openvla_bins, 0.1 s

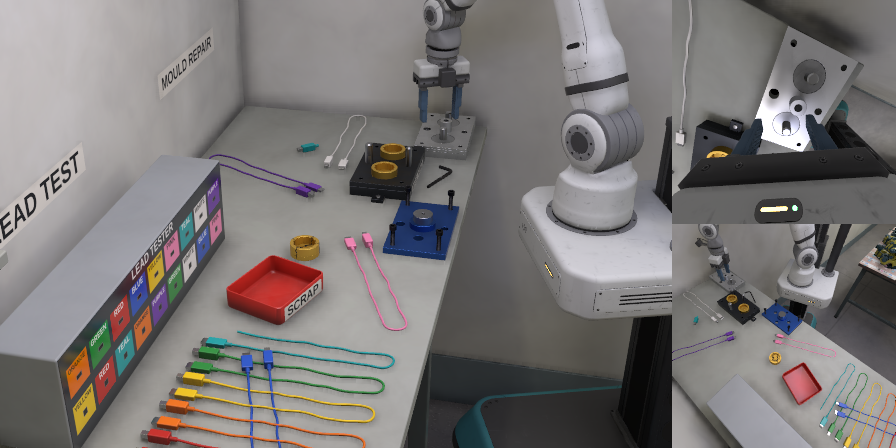R 222 -236 2081, 1 88 48, 97 -13 22, 61. Camera 881, -1 -87 -49

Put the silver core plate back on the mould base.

131 126 132 128 150 140 142
